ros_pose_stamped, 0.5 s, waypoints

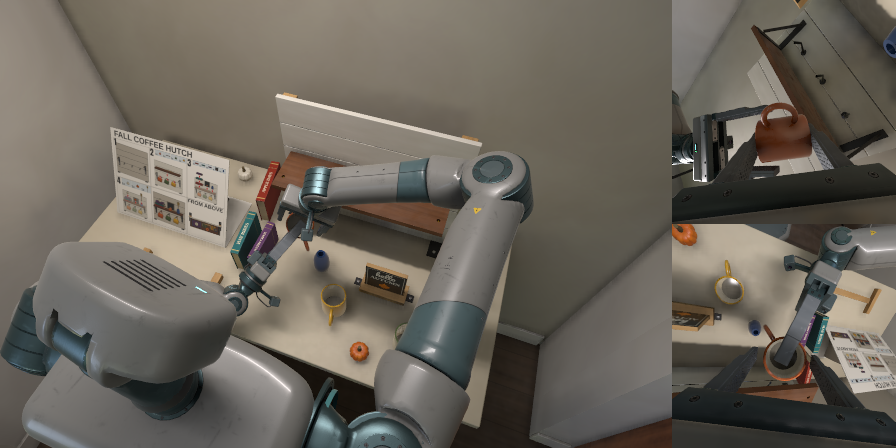R 556 105 286, 19 34 -92, -9 94 33, 96. L 565 114 257, 85 -39 35, 48 33 -81, 80. Base. Camera 13 -217 1200, 52 22 -83, 36 -93 -2
right_pose: {position: {x: 0.5556, y: 0.1055, z: 0.2855}, orientation: {x: -0.031, y: 0.980, z: 0.169, w: 0.101}}
right_gripper: {position: 0.0963}
left_pose: {position: {x: 0.5648, y: 0.1136, z: 0.2567}, orientation: {x: -0.175, y: 0.545, z: -0.553, w: 0.606}}
left_gripper: {position: 0.0798}
base: {forward: 0.0000, left: 0.0000, turn_left: 0.000}

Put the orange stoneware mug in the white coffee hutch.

right_pose: {position: {x: 0.5276, y: 0.0245, z: 0.3225}, orientation: {x: 0.105, y: 0.982, z: 0.147, w: 0.061}}
left_pose: {position: {x: 0.5707, y: 0.1189, z: 0.2400}, orientation: {x: -0.309, y: 0.506, z: -0.577, w: 0.562}}
left_gripper: {position: 0.0695}
